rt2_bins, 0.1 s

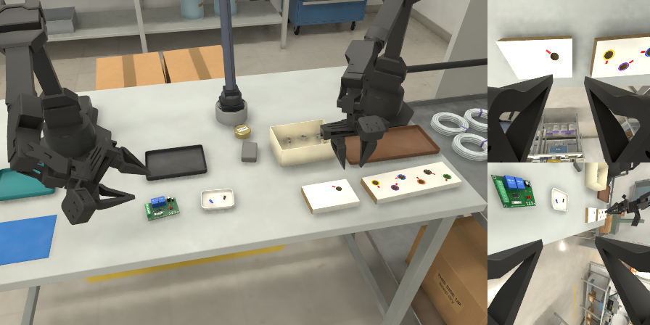R 440 -265 1018, -14 79 -60, -4 60 80, 66. L 387 224 943, 30 3 -95, 6 100 5, 40. Camera 1032 -176 1562, -74 15 -65, 20 98 0

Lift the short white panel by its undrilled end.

0 124 143 130 142 129 126 0 128 127 121 128 128 128 102
